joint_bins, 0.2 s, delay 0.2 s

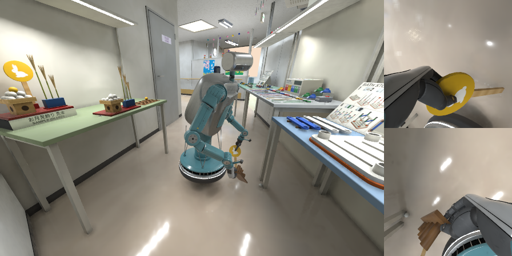R joints 2 32 -26 98 -138 44 -68, 348 -160 326, 18 88 -44, 0 -45 -89, 8, tips 14 37 124, 20 61 125, 3 60 125. L joints 8 22 -4 70 33 -75 89, 249 314 241, -23 -72 -65, 35 -69 64, 3, tips 17 -36 124, 20 -55 125, 5 -54 125. Torso joints 18. Base. Camera 475 -1082 1036, -45 82 -37, 88 47 -1

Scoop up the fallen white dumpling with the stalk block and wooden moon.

162 135 89 122 130 130 137 0 128 128 128 128 128 128 128 128 128 128 128 128 127 128 128 128 0 128 128 128 128 128 128 128 128 128 128 128 128 128
